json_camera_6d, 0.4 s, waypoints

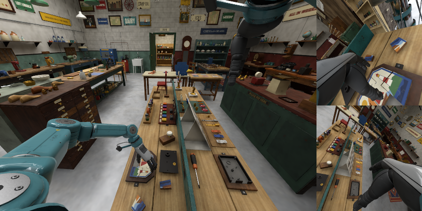R 209 -82 311, 0 88 47, 55 -39 74, 96, tips 15 -12 123, 21 106 124, 4 106 125. L -73 342 638, 0 88 48, -86 -24 45, 83, tips 15 3 125, 21 -96 125, 4 -95 126. Base. Camera 662, 0 -88 -47
{"right": {"position": [0.209, -0.082, 0.311], "rotation": [-0.837, -0.256, 0.483, 0.546, -0.393, 0.740], "gripper": 0.096, "thumb": [0.015, -0.012, 0.123], "index": [0.021, 0.106, 0.124], "middle": [0.004, 0.106, 0.125]}, "left": {"position": [-0.073, 0.342, 0.638], "rotation": [-0.514, 0.409, -0.754, -0.858, -0.244, 0.452], "gripper": 0.083, "thumb": [0.015, 0.003, 0.125], "index": [0.021, -0.096, 0.125], "middle": [0.004, -0.095, 0.126]}, "base": [0.000, 0.000, 0.000]}

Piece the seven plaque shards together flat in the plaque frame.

{"right": {"position": [0.209, -0.082, 0.311], "rotation": [-0.838, -0.256, 0.482, 0.546, -0.393, 0.740], "gripper": 0.096, "thumb": [0.015, -0.012, 0.123], "index": [0.021, 0.106, 0.124], "middle": [0.004, 0.106, 0.125]}, "left": {"position": [-0.075, 0.369, 0.588], "rotation": [-0.897, 0.208, -0.391, -0.443, -0.424, 0.790], "gripper": 0.083, "thumb": [0.015, 0.002, 0.124], "index": [0.021, -0.096, 0.125], "middle": [0.004, -0.096, 0.126]}, "base": [0.000, 0.000, 0.000]}
